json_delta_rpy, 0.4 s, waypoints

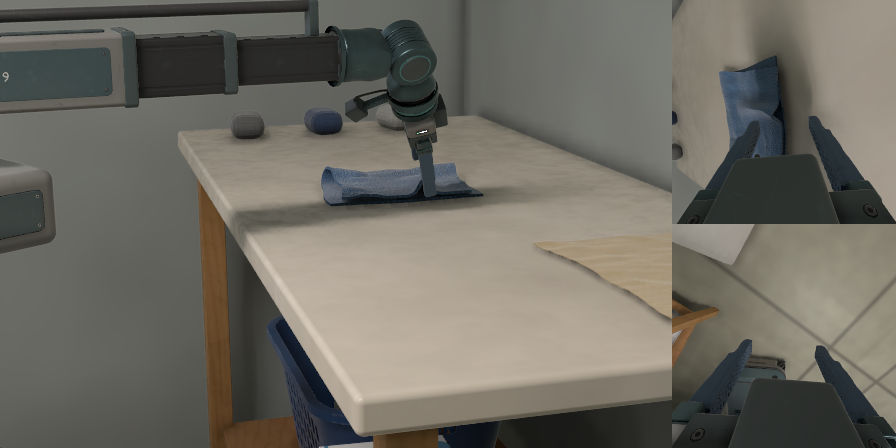R 793 -169 885, 0 0 -100, 0 -100 0, 80. L 237 857 938, -33 53 -78, 68 -43 -59, 62. Camera 1286 -375 1264, -69 69 -24, 71 70 -2

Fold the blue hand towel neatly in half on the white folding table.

{"right": {"position": {"x": -0.1, "y": 0.2, "z": -0.1}, "rotation": {"roll": 0.1, "pitch": -0.1, "yaw": 0.0}}, "left": {"position": {"x": 25.9, "y": -17.0, "z": 22.7}, "rotation": {"roll": 4.8, "pitch": 7.1, "yaw": 0.6}, "grip": 0.97}}
